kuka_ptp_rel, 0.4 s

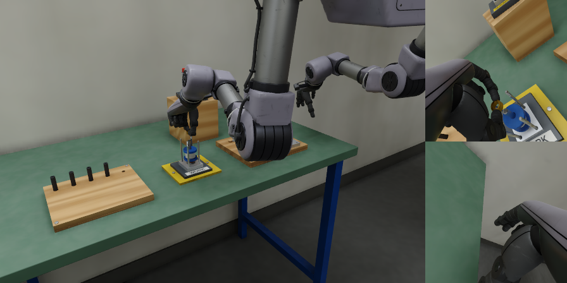R joints 20 0 75 163 55 -172, 612 -204 945, 4 -22 -97, 99 -12 7, 96, tips 15 -12 123, 26 105 124, 5 106 125, -16 106 122, -40 102 103. L joints -9 6 111 -5 -67 19, 430 326 977, 0 -1 -100, -97 -26 0, 5, tips 15 -32 108, 22 -60 109, 5 -45 63, -12 -42 56, -28 -39 51. Torso joints 644. Base. Camera -515 511 1365, 88 -25 -40, -28 -96 -3

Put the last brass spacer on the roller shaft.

L: PTP_REL {A1 -0.04, A2 -0.18, A3 -1.58, A4 -0.64, A5 1.58, A6 -0.05}
L: GRIP(0.0)
